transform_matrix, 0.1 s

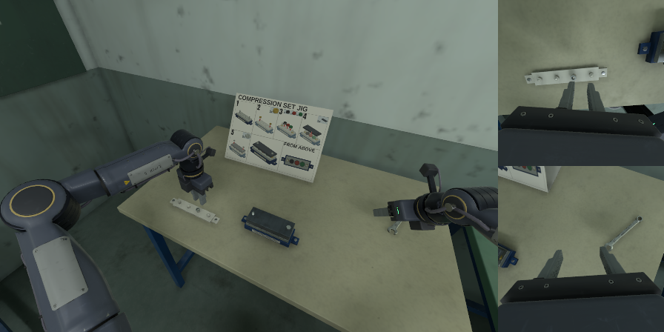R 444 -376 156, 56 5 -83, 9 -100 0, 68. L 525 194 86, 0 -1 -100, -57 -82 0, 23. Base. Camera 57 4 645, 76 4 -65, 5 -100 0
right matrix: 0.824 0.090 0.559 0.444 0.073 -0.996 0.051 -0.376 0.561 -0.001 -0.827 0.156; gripper: 0.068
left matrix: 0.825 -0.566 0.002 0.525 -0.566 -0.825 -0.005 0.194 0.004 0.004 -1.000 0.086; gripper: 0.023
base: 0.000 0.000 0.000

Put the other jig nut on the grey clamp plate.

right matrix: 0.824 0.089 0.559 0.444 0.073 -0.996 0.051 -0.375 0.561 -0.001 -0.828 0.156
left matrix: 0.898 -0.440 0.002 0.531 -0.440 -0.898 -0.005 0.211 0.004 0.004 -1.000 0.072
